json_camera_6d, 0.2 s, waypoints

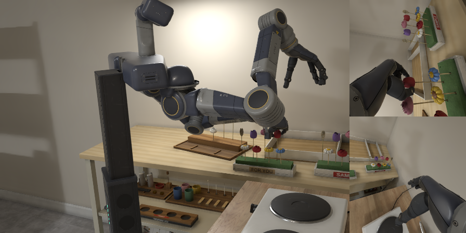R 425 -112 1293, 8 96 26, 97 -13 19, 96, tips 15 -12 123, 21 106 124, 4 106 125, -13 107 122, -28 104 102. L 471 80 1777, 14 53 84, -97 24 1, 17, tips 15 -24 124, 15 -68 125, 7 -45 62, -10 -43 56, -22 -42 51. Base. Camera 743, -7 -96 -25
{"right": {"position": [0.425, -0.112, 1.293], "rotation": [-0.218, -0.243, 0.945, 0.973, -0.130, 0.191], "gripper": 0.096, "thumb": [0.015, -0.012, 0.123], "index": [0.021, 0.106, 0.124], "middle": [0.004, 0.106, 0.125], "ring": [-0.013, 0.107, 0.122], "little": [-0.028, 0.104, 0.102]}, "left": {"position": [0.471, 0.080, 1.777], "rotation": [0.193, 0.813, -0.549, -0.971, 0.238, 0.010], "gripper": 0.017, "thumb": [0.015, -0.024, 0.124], "index": [0.015, -0.068, 0.125], "middle": [0.007, -0.045, 0.062], "ring": [-0.010, -0.043, 0.056], "little": [-0.022, -0.042, 0.051]}, "base": [0.000, 0.000, 0.000]}

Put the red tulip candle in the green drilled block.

{"right": {"position": [0.425, -0.113, 1.293], "rotation": [-0.218, -0.242, 0.945, 0.973, -0.131, 0.191], "gripper": 0.096, "thumb": [0.015, -0.012, 0.123], "index": [0.021, 0.106, 0.124], "middle": [0.004, 0.106, 0.125], "ring": [-0.013, 0.107, 0.122], "little": [-0.028, 0.104, 0.102]}, "left": {"position": [0.472, 0.089, 1.779], "rotation": [0.193, 0.814, -0.548, -0.971, 0.237, 0.011], "gripper": 0.002, "thumb": [0.016, -0.027, 0.124], "index": [0.016, -0.065, 0.125], "middle": [0.007, -0.045, 0.063], "ring": [-0.010, -0.043, 0.056], "little": [-0.021, -0.040, 0.052]}, "base": [0.000, 0.000, 0.000]}
